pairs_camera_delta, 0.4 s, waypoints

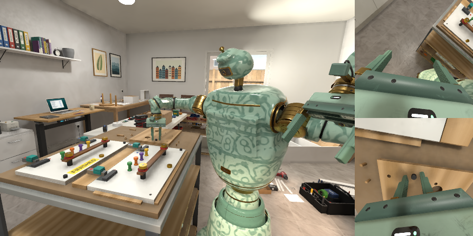R -127 121 1037, -2 98 19, -99 0 -10, 31. L 286 57 369, -59 81 2, -23 -19 96, 110. Base. Camera 376, 2 -98 -20

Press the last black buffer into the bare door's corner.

R: position x=+0 y=+2 z=+0 rotation rx=+0.6 ry=+0.0 rz=+0.3 | L: position x=+0 y=+0 z=+0 | base forward=+0 left=+0 turn_left=+0.0
